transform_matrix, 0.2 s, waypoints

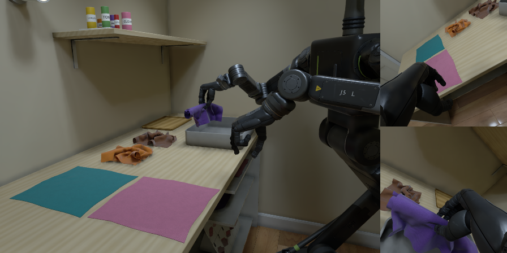R 479 -355 978, 33 -20 -92, 69 -62 37, 11, tips 15 24 125, 23 50 125, 3 50 127, -13 56 121, -28 49 109. L 425 242 943, 3 -13 -99, -90 42 -9, 19, tips 15 -23 124, 16 -70 125, 6 -43 74, -10 -40 66, -21 -39 59. Base. Camera 615 948 1191, -6 -97 -24, -100 6 -2
right matrix: 0.650 0.686 0.328 0.479 0.757 -0.623 -0.195 -0.355 0.070 0.375 -0.924 0.978; gripper: 0.011; thumb: 0.015 0.024 0.125; index: 0.023 0.050 0.125; middle: 0.003 0.050 0.127; ring: -0.013 0.056 0.121; little: -0.028 0.049 0.109
left matrix: -0.431 -0.902 0.031 0.425 -0.896 0.423 -0.135 0.242 0.108 -0.086 -0.990 0.943; gripper: 0.019; thumb: 0.015 -0.023 0.124; index: 0.016 -0.070 0.125; middle: 0.006 -0.043 0.074; ring: -0.010 -0.040 0.066; little: -0.021 -0.039 0.059
base: 0.000 0.000 0.000

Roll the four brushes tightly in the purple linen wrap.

right matrix: 0.649 0.686 0.327 0.478 0.757 -0.623 -0.196 -0.356 0.069 0.375 -0.924 0.978; gripper: 0.000; thumb: 0.016 0.041 0.121; index: 0.021 0.042 0.122; middle: 0.004 0.044 0.124; ring: -0.012 0.055 0.122
left matrix: -0.430 -0.902 0.030 0.425 -0.896 0.423 -0.136 0.242 0.109 -0.086 -0.990 0.943; index: 0.016 -0.071 0.125; middle: 0.006 -0.044 0.074; ring: -0.010 -0.041 0.066
base: -0.003 -0.008 0.023
